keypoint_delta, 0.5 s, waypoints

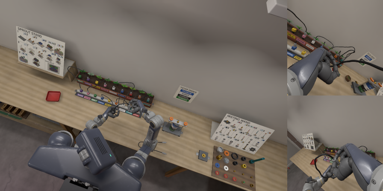R 45 1015 521, -85 52 12, 12 -2 99, 1, tips 18 34 106, 19 57 108, 6 45 62, -10 42 56, -22 42 51. L -5 1232 579, 96 26 13, 13 0 -99, 0, tips 18 -37 106, 20 -51 108, 7 -45 63, -10 -43 56, -22 -42 51. Base. Camera 1471, 13 85 51, 99 -15 0

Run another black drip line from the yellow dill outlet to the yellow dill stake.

R500500500501500504500500495t502515493i504482488m500500501r500500500l500500500 L500500500503500481497500519t498515501i497480500m500502508r500503510l501502507 B500500500
